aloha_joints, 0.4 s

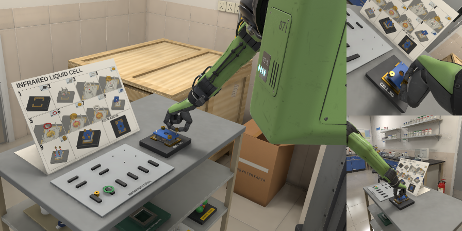R joints -51 66 57 16 90, 153 -675 60, -3 4 -100, 87 -49 -4, 3, tips 18 34 106, 19 58 108, 6 45 63, -10 42 56. Torso joints 895. Base. Camera 320 457 658, -12 -90 -42, -99 10 7
[-0.897, 1.148, 0.992, 0.281, 1.578, 0.03, 0.018, 0.034, 0.106, 0.019, 0.058, 0.108, 0.006, 0.045, 0.063, -0.010, 0.042, 0.056, 0.895, 0.000, 0.000, 0.000]

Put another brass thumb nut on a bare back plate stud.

[-0.887, 1.142, 0.988, 0.276, 1.572, 0.00, 0.018, 0.037, 0.104, 0.019, 0.054, 0.106, 0.006, 0.044, 0.064, -0.010, 0.042, 0.056, 0.895, 0.000, 0.000, 0.000]
